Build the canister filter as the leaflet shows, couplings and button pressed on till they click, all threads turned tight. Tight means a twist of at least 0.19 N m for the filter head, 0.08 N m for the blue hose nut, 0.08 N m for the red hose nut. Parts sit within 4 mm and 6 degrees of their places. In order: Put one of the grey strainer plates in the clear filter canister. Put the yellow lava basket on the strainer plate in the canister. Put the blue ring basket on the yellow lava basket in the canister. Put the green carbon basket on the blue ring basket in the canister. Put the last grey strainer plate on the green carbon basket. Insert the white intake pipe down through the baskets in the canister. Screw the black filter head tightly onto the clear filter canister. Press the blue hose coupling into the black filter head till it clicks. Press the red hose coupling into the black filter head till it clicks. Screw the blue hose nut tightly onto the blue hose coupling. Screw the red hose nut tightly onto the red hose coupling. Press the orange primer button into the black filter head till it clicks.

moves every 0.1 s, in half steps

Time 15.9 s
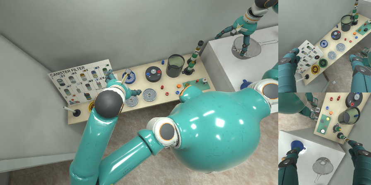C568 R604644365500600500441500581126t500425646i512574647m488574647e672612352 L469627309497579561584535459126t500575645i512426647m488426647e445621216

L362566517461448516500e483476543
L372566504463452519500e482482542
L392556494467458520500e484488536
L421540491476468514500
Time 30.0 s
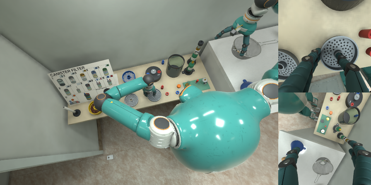C568 R604644365500600500441500581126t500425646i512574647m488574647e672612352 L499741339500600501600500494040t500539654i512482657m488482657e439661298

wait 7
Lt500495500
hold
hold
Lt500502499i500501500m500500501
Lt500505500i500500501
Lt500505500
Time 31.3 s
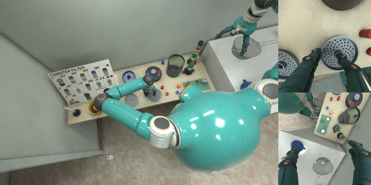C568 R604644365500600500441500581126t500425646i512574647m488574647e672612352 L498741339500600501600500494044t500542654i512481657m488481657e439661298

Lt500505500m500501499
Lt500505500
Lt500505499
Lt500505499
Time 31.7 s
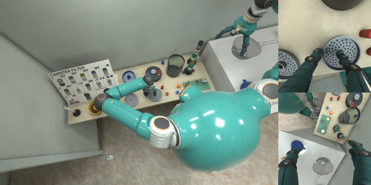C568 R604644365500600500441500581126t500425646i512574647m488574647e672612352 L499741339500600501600500494048t500547653i512483657m488482656e439661298

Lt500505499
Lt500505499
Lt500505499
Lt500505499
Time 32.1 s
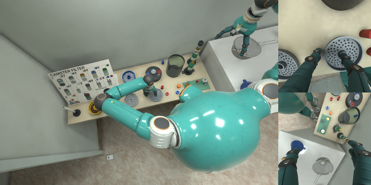C568 R604644365500600500441500581126t500425646i512574647m488574647e672612352 L499741339500600501600500494053t500553652i512483657m488482656e439661298

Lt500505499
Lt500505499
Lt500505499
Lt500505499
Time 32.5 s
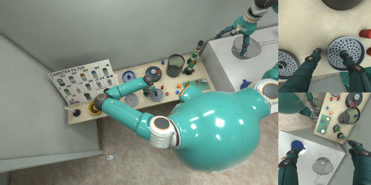C568 R604644365500600500441500581126t500425646i512574647m488574647e672612352 L499741339500600501600500494059t500558651i512483657m488482656e439661298

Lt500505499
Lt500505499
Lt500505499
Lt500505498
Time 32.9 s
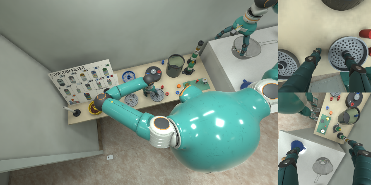C568 R604644365500600500441500581126t500425646i512574647m488574647e672612352 L499741339500600501600500494064t500564650i512483657m488482656e439661298

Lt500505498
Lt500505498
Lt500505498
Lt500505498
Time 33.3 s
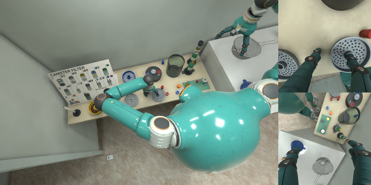C568 R604644365500600500441500581126t500425646i512574647m488574647e672612352 L499741339500600501600500494070t500569648i512483657m488482656e439661298

Lt500505498
L500498500t500502499
L498488501t500502499
L498476501t500502499e496478501
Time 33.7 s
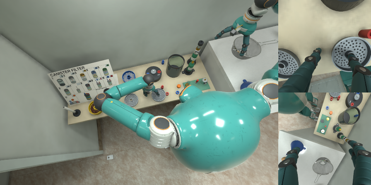C568 R604644365500600500441500581126t500425646i512574647m488574647e672612352 L498739339500600501600500494073t500573646i512483657m488482656e439660298

L506466500
L514462498t500502499
L525464498t500502499
L533470497t500502499
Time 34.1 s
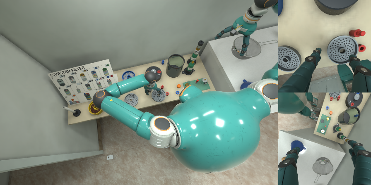C568 R604644365500600500441500581126t500425646i512574647m488574647e672612352 L502732339500600501600500494075t500575645i512483657m488482656e439656300

L538482498t500502499
L538490498t500502499
L533496497t500502499
L525498498t500502499
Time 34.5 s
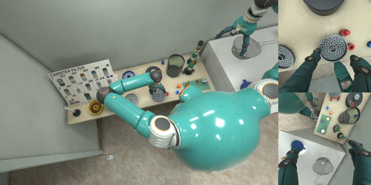C568 R604644365500600500441500581126t500425646i512574647m488574647e672612352 L510730338500600501600500494077t500577644i512483657m488482656e443657306

L513500499t500502499
Lt500502499
Lt500502499
Lt500502499
Lt500502499
Lt500502499
Lt500502499
L500500500501500502500t500502499
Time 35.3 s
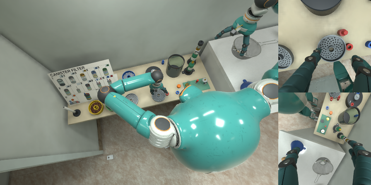C568 R604644365500600500441500581126t500425646i512574647m488574647e672612352 L511730338500600501600500494081t500581642i512483657m488482656e444657307

Lt500502499
Lt500502499
L502500499499502498500t500507496
L511498500499508498500t500507496
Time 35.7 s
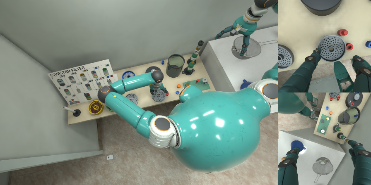C568 R604644365500600500441500581126t500425646i512574647m488574647e672612352 L511729338500600501600500493084t500584641i512483657m488482656e444657307

L517496500499514496500t500507496
L517496500500516496500t500506496
L515498500500514496500t500505497
L509498501499510498500t500505497
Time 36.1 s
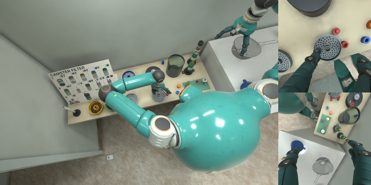C568 R604644365500600500441500581126t500425646i512574647m488574647e672612352 L515729338503600501598497483092t500592636i512483657m488482656e445658308

hold
L500500500500500500500t500504497
Lt500506495
Lt500506495
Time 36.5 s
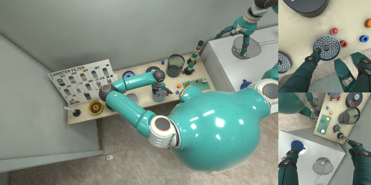C568 R604644365500600500441500581126t500425646i512574647m488574647e672612352 L515729338503600500598497481098t500597632i512483657m488482656e445657309

hold
Lt500503498
Lt500501499
hold
hold
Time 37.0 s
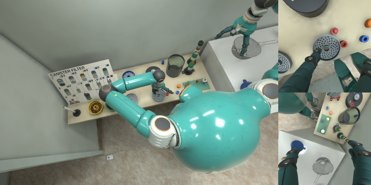C568 R604644365500600500441500581126t500425646i512574647m488574647e672612352 L515729338503600500598497481102t500602628i512483657m488482656e445657309

Lt500468521i500508498m500506500
Lt500431529
Lt500399519m500508499
Lt500388487i500502499m500506499
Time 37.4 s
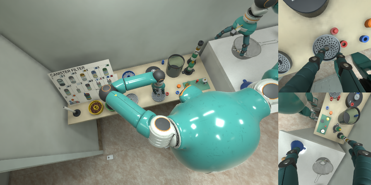C568 R604644365500600500441500581126t500425646i512574647m488574647e672612352 L515729338503600500598497481014t500524657i512496655m488488656e445657309

Li500502499
Li500494501
Lt500475486m500504499
Lt500476485i500507499m500504499
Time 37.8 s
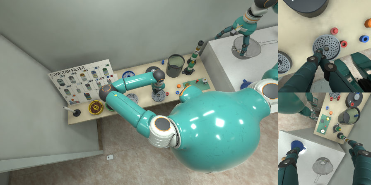C568 R604644365500600500441500581126t500425646i512574647m488574647e672612352 L515729338503600500598497481000t500488648i512487656m488484657e445657309

Lt500478486i500503500
Lt500505501
Lt500505501m500506499
Lt500507502
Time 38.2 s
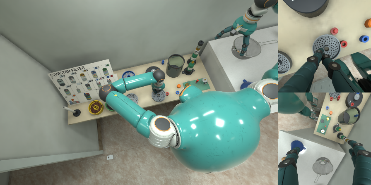C568 R604644365500600500441500581126t500425646i512574647m488574647e672612352 L515729338503600500598497481000t500493649i512490656m488487656e445657309

Lt500508503
Lt500508503m500502500
Lt500508502i500499500
Lt500508502
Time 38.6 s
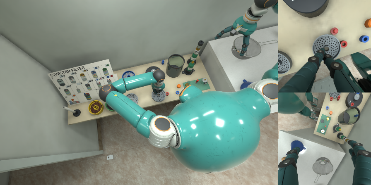C568 R604644365500600500441500581126t500425646i512574647m488574647e672612352 L515729338503600500598497481000t500498651i512494655m488488656e445657309

Lt500508502
Lt500508502
Lt500508502
Lt500508502
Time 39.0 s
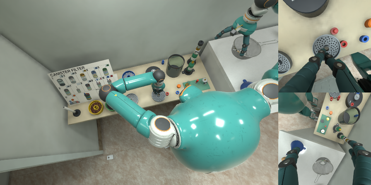C568 R604644365500600500441500581126t500425646i512574647m488574647e672612352 L515729338503600500598497481000t500505653i512496655m488489656e445657309

Lt500508502
Lt500508502
L498504501t500508502
L496514501t500508502
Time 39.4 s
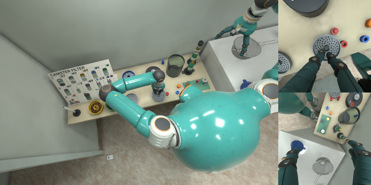C568 R604644365500600500441500581126t500425646i512574647m488574647e672612352 L515729338503600500598497481005t500514655i512495655m488489656e445658309

L494520502t500508501
L494522502t500508501
L496516500t500508501
Lt500508501
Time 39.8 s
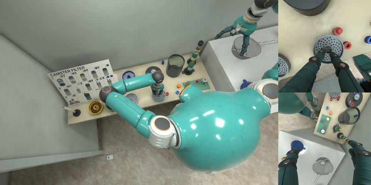C568 R604644365500600500441500581126t500425646i512574647m488574647e672612352 L514733339503600500598497481015t500524657i512495655m488489656e445660308

L500502500t500508500
Lt500508500
Lt500507500
L500502500t500506500
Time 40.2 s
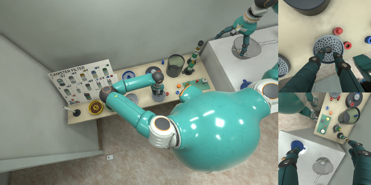C568 R604644365500600500441500581126t500425646i512574647m488574647e672612352 L514733339503600500598497481024t500533657i512495655m488489656e445660308

L500504500t500506500
L500506500
L500508500t500505500
L500514500t500504500
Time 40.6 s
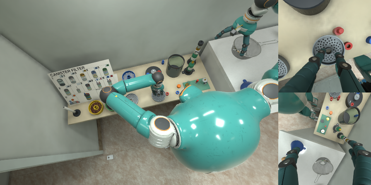C568 R604644365500600500441500581126t500425646i512574647m488574647e672612352 L514735339503600500598497481029t500538657i512495655m488489656e445661308

L500524500t500503500
L500528500t500503500
L500526500t500504500
L500516500
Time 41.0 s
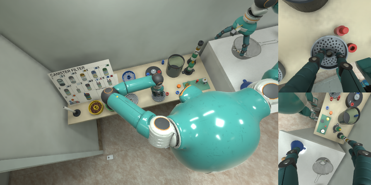C568 R604644365500600500441500581126t500425646i512574647m488574647e672612352 L514741339503600500598497481033t500542656i512495655m488489656e446664307

Lt500504499
Lt500505499
L500500500t500506499
Lt500506499
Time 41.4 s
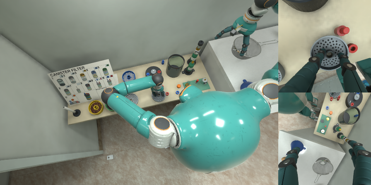C568 R604644365500600500441500581126t500425646i512574647m488574647e672612352 L514741339503600500598497481039t500548655i512495655m488489656e446665307

Lt500501500
Lt500503499
Lt500503499
Lt500496501
Lt500494501
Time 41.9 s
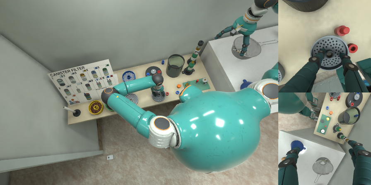C568 R604644365500600500441500581126t500425646i512574647m488574647e672612352 L514741339503600500598497481042t500551654i512495655m488489656e446665307

Lt500493501
Lt500492501
Lt500492501
Lt500492500
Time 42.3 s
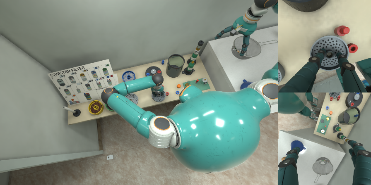C568 R604644365500600500441500581126t500425646i512574647m488574647e672612352 L514741339503600500598497481032t500541656i512495655m488489656e446665307

Lt500492500
Lt500492500
Lt500493500
Lt500493500
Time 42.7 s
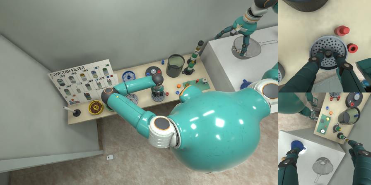C568 R604644365500600500441500581126t500425646i512574647m488574647e672612352 L514741339503600500598497481023t500532656i512494655m488489656e446665307

Lt500489499
L500500500501500502500t500489499
L503500501502500506500t500489499
Lt500489498
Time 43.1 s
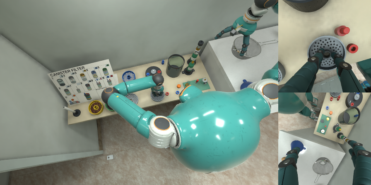C568 R604644365500600500441500581126t500425646i512574647m488574647e672612352 L514741339501600501598499481019t500526656i512491656m488488656e447665308

hold
Li500501499m500502499
hold
hold
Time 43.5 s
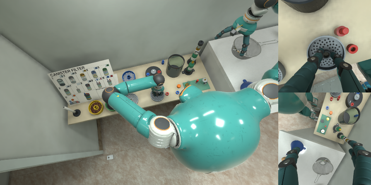C568 R604644365500600500441500581126t500425646i512574647m488574647e672612352 L514741339501600501598500481019t500524655i512490656m488487656e447665309

L500494500
L499486498
L501468497
L503452497
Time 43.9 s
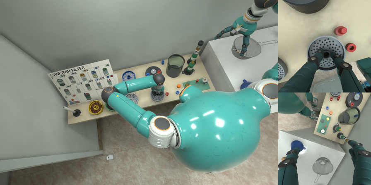C568 R604644365500600500441500581126t500425646i512574647m488574647e672612352 L514737338501600501598500481019t500524655i512490656m488487656e446663309

L510432494499500503500
L517414489499502503500e506446519
L522404489501502502500
L525400492501502502500
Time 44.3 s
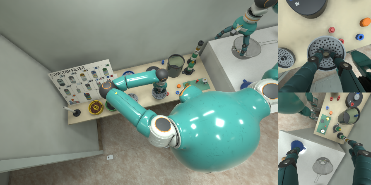C568 R604644365500600500441500581126t500425646i512574647m488574647e672612352 L517720337499600502598501481019t500524655i512490656m488487656e447652312

L535406507499502503500
L546416529499502503500
L555442556
L560466573501502502500
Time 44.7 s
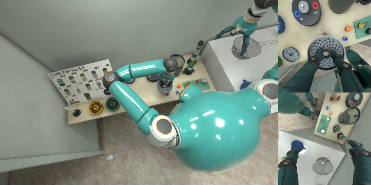C568 R604644365500600500441500581126t500425646i512574647m488574647e672612352 L527702343498600502598502479019t500524655i512490656m488487656e456643321

L560482584
L556490590501502502500
L551490594
L543486595503502501500
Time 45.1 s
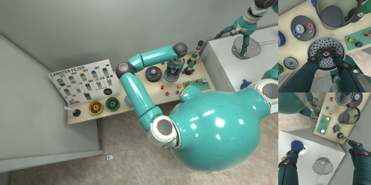C568 R604644365500600500441500581126t500425646i512574647m488574647e672612352 L539699362497600501598504478019t500524655i512490656m488487656e471641332

L531482593
L521478584503502501500
L512480566
L506484547
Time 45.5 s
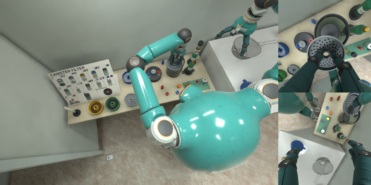C568 R604644365500600500441500581126t500425646i512574647m488574647e672612352 L544695379496600502597505477019t500524655i512490656m488487656e484639337

L502492525
hold
hold
hold
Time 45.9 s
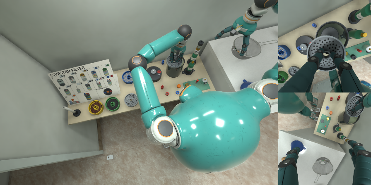C568 R604644365500600500441500581126t500425646i512574647m488574647e672612352 L544694382496600502597505477019t500524655i512490656m488487656e485638337

hold
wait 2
L512504514
L523510532
L529514536
